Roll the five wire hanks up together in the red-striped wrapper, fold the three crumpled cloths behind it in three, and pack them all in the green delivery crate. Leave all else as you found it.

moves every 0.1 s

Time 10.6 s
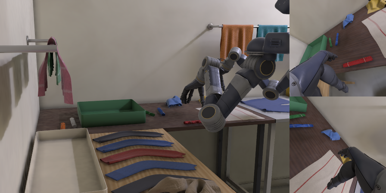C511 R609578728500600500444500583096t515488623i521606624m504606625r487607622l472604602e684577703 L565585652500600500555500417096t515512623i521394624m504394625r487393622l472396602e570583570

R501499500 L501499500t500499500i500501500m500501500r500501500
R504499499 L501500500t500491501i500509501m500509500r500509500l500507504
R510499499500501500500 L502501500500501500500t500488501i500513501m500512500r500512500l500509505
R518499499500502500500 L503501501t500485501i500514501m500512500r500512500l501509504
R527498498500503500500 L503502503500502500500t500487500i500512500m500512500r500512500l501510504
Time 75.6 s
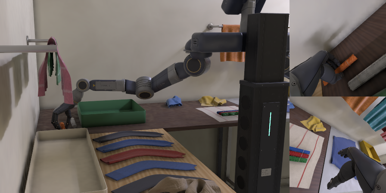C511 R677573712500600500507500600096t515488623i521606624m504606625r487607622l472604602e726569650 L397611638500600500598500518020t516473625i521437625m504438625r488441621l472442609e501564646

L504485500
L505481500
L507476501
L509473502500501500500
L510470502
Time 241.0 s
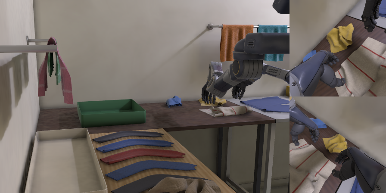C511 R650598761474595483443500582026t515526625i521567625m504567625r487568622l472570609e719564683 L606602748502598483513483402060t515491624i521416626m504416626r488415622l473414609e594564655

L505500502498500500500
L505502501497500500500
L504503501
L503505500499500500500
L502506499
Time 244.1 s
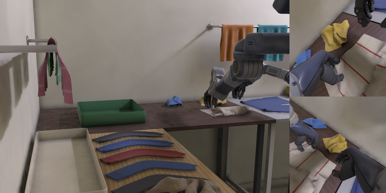C511 R650598761474595483443500582026t515526625i521567625m504567625r487568622l472570609e719564683 L610611747502599483513483402028t515477624i521435626m504433626r488434622l473428609e596568654

L499501498t500495500i500506500m500505500r500506500l500505500
L499501499t500495500i500506500m500505500r500506500l500505500
L499501499501500500500t500495500i500506500m500506500r500506500l500505500
Lt500495500i500506500m500506500r500506500l500505500
L499501499501500500500t500495500i500506500m500506500r500506500l500506500
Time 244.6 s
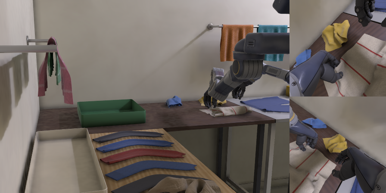C511 R650598761474595483443500582026t515526625i521567625m504567625r487568622l472570609e719564683 L609611747503599484513484402013t515470625i521443626m504441626r488442622l472436609e596569653

Lt500495500i500506500m500506500r500506500l500506500
Lt500495500i500506500m500506500r500506500l500506500
L500501499501500501500t500495500i500507499m500506500r500506499l500506500
Lt500494500m500506500r500505499l500506500
L499500499501500500500t500494500m500505500l500506500
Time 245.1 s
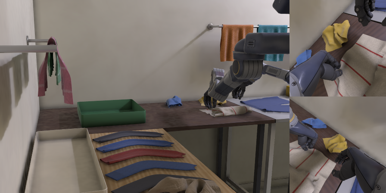C511 R650598761474595483443500582026t515526625i521567625m504567625r487568622l472570609e719564683 L609612748502599486513486402000t515464625i521451625m504451626r488451621l472445610e596569653

L499500499t500493499l501506500
Lt500493499i499500500m500501499
Lt501489497i499503499m500502499
Lt501484495i499506498m500504498
Lt502481493i499509497m501505497
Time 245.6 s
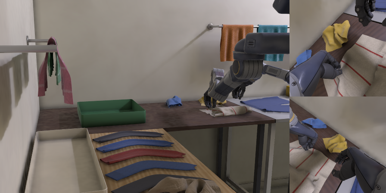C511 R650598761474595483443500582026t515526625i521567625m504567625r487568622l472570609e719564683 L609612748502599486513486402000t515462626i521450625m503453626r488453621l473451610e595570653

L500499499
L500498499
L500495498501500500500
L501492498502500500500
L501491498502500500500
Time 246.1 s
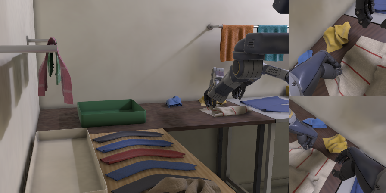C511 R650598761474595483443500582026t515526625i521567625m504567625r487568622l472570609e719564683 L609610747502599487513487402000t515461625i521450625m505452626r488453621l473451610e595570652

L501491498502500500500
L501489497502500500500
L501488495503500501500
L502487493503499501500
L502487492504499500500
